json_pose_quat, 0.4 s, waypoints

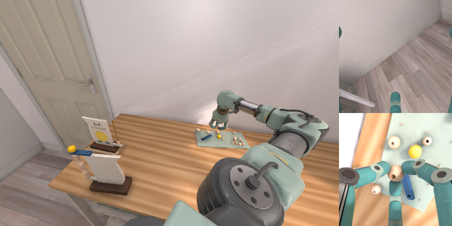R 175 -753 872, 9 -32 -94, -26 91 -33, 20, tips 0 -17 147, 16 9 146, -16 9 146. L 379 487 1234, 97 4 -25, 6 -100 4, 142, tips 0 82 147, 71 -41 147, -71 -41 147. Base. Head -56 33. Camera 71 -75 1372, 47 -70 -54, -83 -56 0
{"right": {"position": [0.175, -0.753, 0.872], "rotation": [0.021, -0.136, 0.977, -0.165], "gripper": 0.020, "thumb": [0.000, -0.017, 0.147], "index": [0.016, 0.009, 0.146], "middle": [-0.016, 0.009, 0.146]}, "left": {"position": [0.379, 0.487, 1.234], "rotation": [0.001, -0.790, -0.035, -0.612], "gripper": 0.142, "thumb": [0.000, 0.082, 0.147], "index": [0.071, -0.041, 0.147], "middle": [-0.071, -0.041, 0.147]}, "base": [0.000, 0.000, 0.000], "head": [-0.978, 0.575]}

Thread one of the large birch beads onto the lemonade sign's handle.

{"right": {"position": [0.255, -0.675, 0.912], "rotation": [0.035, -0.224, 0.960, -0.163], "gripper": 0.005, "thumb": [0.000, -0.014, 0.145], "index": [0.011, 0.006, 0.145], "middle": [-0.012, 0.007, 0.145]}, "left": {"rotation": [0.001, -0.790, -0.035, -0.613]}, "head": [-0.975, 0.575]}
